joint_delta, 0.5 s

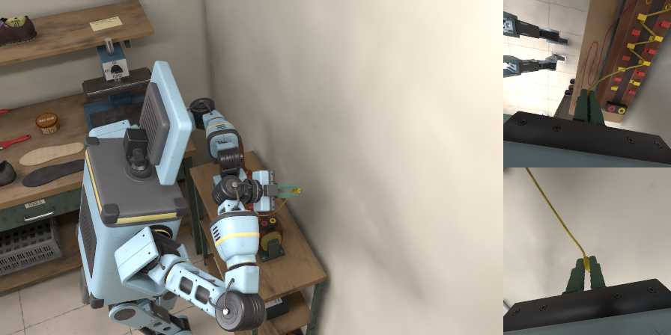R joints 141 64 -75 133 65 -90 110, 450 -274 562, 93 -5 -35, 27 74 61, 11. L joints 109 15 -81 113 94 -98 7, 356 5 260, 0 0 -100, 100 -1 0, 2. Torso joints 473. Base. Camera -12 -1066 1617, 27 64 -73, 92 -38 0

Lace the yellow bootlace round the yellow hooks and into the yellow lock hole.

R444477449545512473631489 L411568419636386554562498 B500500500
